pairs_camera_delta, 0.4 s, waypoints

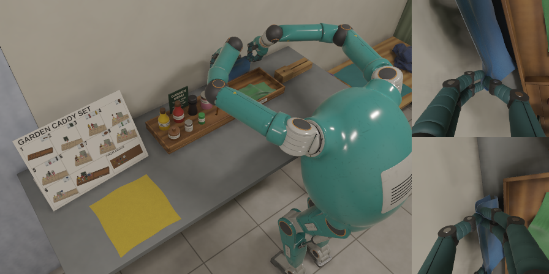R 213 -394 1869, -33 20 92, 42 91 -5, 0, tips 0 -5 145, 12 8 146, -12 7 148. L 39 -329 1806, -33 20 92, 9 98 -18, 0, tips 0 13 145, 12 -1 147, -12 1 145. Base. Camera 2074, 0 -67 -74

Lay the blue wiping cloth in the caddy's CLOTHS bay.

R: position x=+75 y=+92 z=-53 rotation rx=-6.2 ry=+3.1 rz=-2.8 grip=+1 thumb thumb_x=+0 thumb_y=+19 thumb_z=-11 index index_x=+0 index_y=-13 index_z=-6 middle middle_x=+0 middle_y=-18 middle_z=-9 | L: position x=+78 y=+107 z=-47 rotation rx=-5.9 ry=+2.9 rz=-3.8 thumb thumb_x=+0 thumb_y=-18 thumb_z=-9 index index_x=+0 index_y=+15 index_z=-8 middle middle_x=+0 middle_y=+12 middle_z=-6 | base forward=+0 left=+0 turn_left=+0.0
